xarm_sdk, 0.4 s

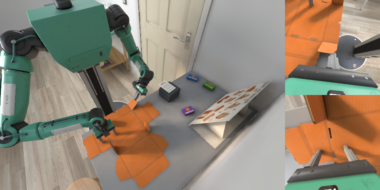R 438 -118 796, 12 0 -99, -1 100 0, 76. L 302 166 821, 0 -58 -82, -100 1 -1, 0. Base. Camera 848 -106 1557, -56 35 -75, 58 81 -5
right.set_servo_cartesian([438.0, -118.4, 795.6, 179.9, 6.9, -179.7])
right.set_gripper_position(589)
left.set_servo_cartesian([301.9, 165.6, 820.9, -179.4, -35.2, -90.6])
left.set_gripper_position(0)
base.move(0.0, 0.0, 0.0)

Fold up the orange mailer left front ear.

right.set_servo_cartesian([437.2, -118.3, 781.0, 179.5, 6.7, -179.5])
right.set_gripper_position(588)
left.set_servo_cartesian([314.6, 112.8, 841.6, -179.3, -31.0, -90.6])
base.move(0.1, -0.1, 0.0)
